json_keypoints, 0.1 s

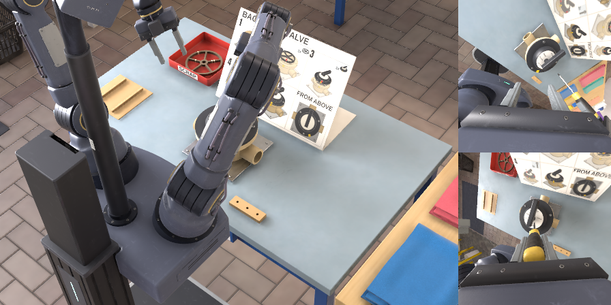R 421 -65 344, -1 36 -93, 38 -86 -34, 29. L 360 157 338, -1 -46 -89, 71 -63 32, 56. Base. Camera -645 -980 1540, 50 47 -73, 65 -76 -5
{"right": {"points": [421.4, -108.3, 455.8, 411.4, -43.7, 352.3, 430.1, -85.8, 335.8]}, "left": {"points": [361.6, 212.0, 444.8, 387.3, 132.7, 350.6, 333.6, 180.4, 326.3]}, "base": [0.0, 0.0, 0.000]}

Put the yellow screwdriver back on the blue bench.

{"right": {"points": [411.0, -159.3, 452.1, 407.9, -99.9, 347.4, 412.2, -117.6, 339.1]}, "left": {"points": [370.5, 169.8, 445.3, 401.6, 83.7, 358.9, 338.2, 118.0, 335.2]}, "base": [-0.1, 0.1, 0.001]}
